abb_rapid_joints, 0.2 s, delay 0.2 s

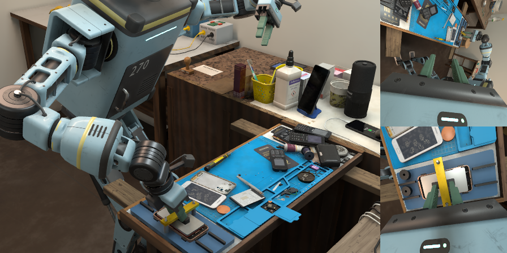R joints 93 77 -83 100 -77 61 -59, 463 -394 814, 10 40 -91, 97 -26 -1, 28. L joints 93 72 -42 122 122 -76 -135, 412 225 1089, 9 -72 -69, -14 -70 70, 41. Torso joints 400. Base. Camera 945 -1145 1535, -45 76 -47, 86 51 0
T_ROB_R: MoveAbsJ [92.9,76.8,-83.3,100.0,-76.9,60.7,-59.4], vmax, fine, tool0;
T_ROB_R: g_MoveTo 27.9;
T_ROB_L: MoveAbsJ [92.8,71.7,-42.0,121.7,121.7,-75.5,-135.0], vmax, fine, tool0;
T_ROB_L: g_MoveTo 40.5;
Set_torso [400.2];
Set_base [0.0,0.0,0.0];

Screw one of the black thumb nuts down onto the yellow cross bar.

T_ROB_R: MoveAbsJ [95.5,78.2,-82.0,105.4,-80.1,65.1,-54.0], vmax, fine, tool0;
T_ROB_R: g_MoveTo 30.9;
